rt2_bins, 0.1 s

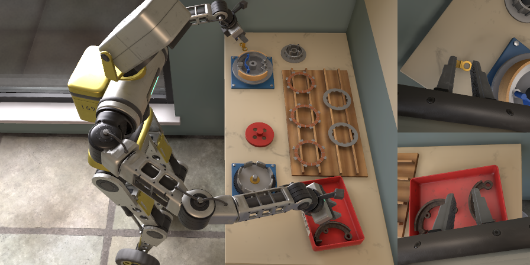R 697 -128 123, 59 31 -74, 47 -88 0, 27. L 272 590 60, 42 31 -85, 60 -80 0, 24. Base. Camera 483 -820 1435, -16 54 -82, 97 25 -2

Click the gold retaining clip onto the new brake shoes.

0 128 128 128 128 128 128 192 127 128 127 128 128 128 200 128 128 128
